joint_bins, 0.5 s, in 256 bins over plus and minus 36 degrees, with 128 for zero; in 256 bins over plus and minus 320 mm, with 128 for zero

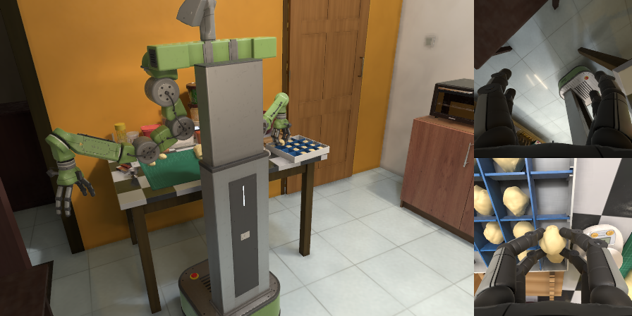R joints 67 -13 56 68 124 143 -31, 239 -564 75, 0 0 -100, 4 100 0, 20, tips 19 -19 146, 18 18 147, -18 17 146, -18 -18 146. L joints 87 -20 74 62 67 -156 114, 103 588 138, 0 0 -100, 69 -72 0, 126, tips 18 74 147, 18 -74 147, -18 -74 147, -18 74 147. Torso joints 690. Base. Camera -1162 665 754, 77 -50 -39, -56 -83 -4

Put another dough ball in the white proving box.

127 135 109 132 142 109 142 36 128 128 128 128 128 128 128 128 128 128 128 128 128 128 128 128 128 128 128 255 128 128 128 128 128 128 128 128 128 128 128 128 128 128 128 128
